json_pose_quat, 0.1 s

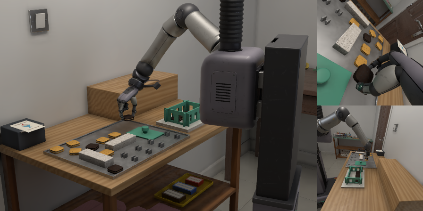R 510 -251 876, 0 0 -100, 49 87 0, 24, tips 13 14 104, 12 64 105, 5 37 55, -8 34 49. Base. Camera -227 1186 1421, 37 -88 -30, -92 -38 -1
{"arm": {"position": [0.510, -0.251, 0.876], "rotation": [0.002, 0.251, 0.968, 0.001], "gripper": 0.024, "thumb": [0.013, 0.014, 0.104], "index": [0.012, 0.064, 0.105], "middle": [0.005, 0.037, 0.055], "ring": [-0.008, 0.034, 0.049]}, "base": [0.000, 0.000, 0.000]}

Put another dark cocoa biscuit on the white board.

{"arm": {"position": [0.458, -0.302, 0.883], "rotation": [0.002, 0.218, 0.976, 0.002], "gripper": 0.009, "thumb": [0.013, 0.027, 0.102], "index": [0.014, 0.052, 0.103], "middle": [0.005, 0.037, 0.053], "ring": [-0.008, 0.035, 0.047]}}
